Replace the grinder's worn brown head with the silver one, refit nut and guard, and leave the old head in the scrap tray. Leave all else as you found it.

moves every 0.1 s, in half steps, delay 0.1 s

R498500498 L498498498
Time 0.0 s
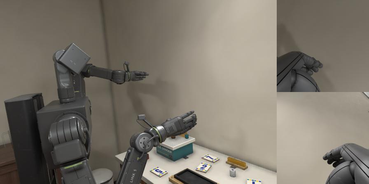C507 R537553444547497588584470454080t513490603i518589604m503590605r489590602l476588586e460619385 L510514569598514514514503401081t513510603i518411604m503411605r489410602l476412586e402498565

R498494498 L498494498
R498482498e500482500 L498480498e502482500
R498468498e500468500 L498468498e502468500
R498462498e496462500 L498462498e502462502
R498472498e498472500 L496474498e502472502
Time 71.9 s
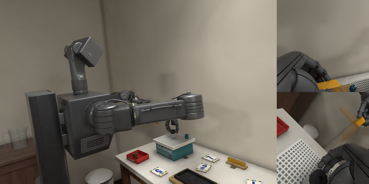C507 R539594526500600500439500579041t511511604i520564605m505565605r492534555l482533550e544542436 L512573567542567438417500444011t513473604i520449605m505449606r491464547l482465543e400559582

R496498496
R480500499500498500500
R464500504500494500500
R454500510500492500500
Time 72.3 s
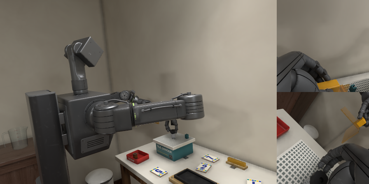C507 R536595526500600500438500578039t512513604i520564605m505565605r492534555l482533550e544542436 L512573567542567438417500444011t513473604i520449605m505449606r491464547l482465543e400559582

R455498518500492500500
R463498530500492500500t501504500
R478498539500490500500t501508500
R498498540500490500500t498510500 Lt500486495
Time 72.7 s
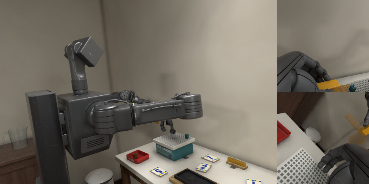C507 R531595530500600500435500576045t518507605i520564605m505565605r492534555l482533550e543542441 L512573567542567439417500444011t513473604i520449605m505449606r491464547l482465543e400559582

R516498537500490500500t494511500
R535500526502490500500t491509500
R547502512502490500500t489503499
R555502488502490500500t491498500e498504508
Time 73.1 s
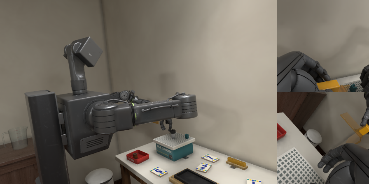C507 R533594535500600500431500573030t516522604i520564605m505565605r492534555l482533550e542543446 L512573567542567438417500444011t512473604i520449605m505449606r491464547l482465543e400559582

R551500468500492500500t493494500e504502492 Le504500502
R528498451500492500500t500494500
R499496444500492498500t503495500
R488498452
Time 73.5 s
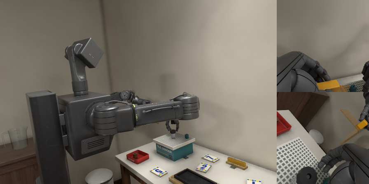C507 R540595529500600500427500569036t510515604i520564605m505565605r492534555l482533550e543544443 L512573567542567438417500444011t512473604i520449605m505449606r491464547l482465543e400559583

R489498470500496500500t502499500
hold
hold
hold
